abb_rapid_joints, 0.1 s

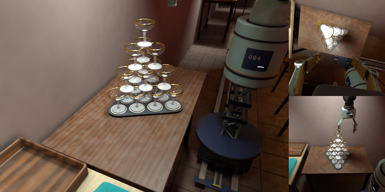R joints 51 13 128 0 39 34, 359 -408 501, 0 0 -100, -100 -8 0, 139. Torso joints 244. Base. Camera 1268 -163 647, -75 -33 -57, -40 92 0
MoveAbsJ [51.1,13.1,127.5,-0.1,39.4,34.2], vmax, fine, tool0;
g_MoveTo 139.4;
Set_torso [243.8];
Set_base [0.0,0.0,0.0];

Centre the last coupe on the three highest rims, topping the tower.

Stop;
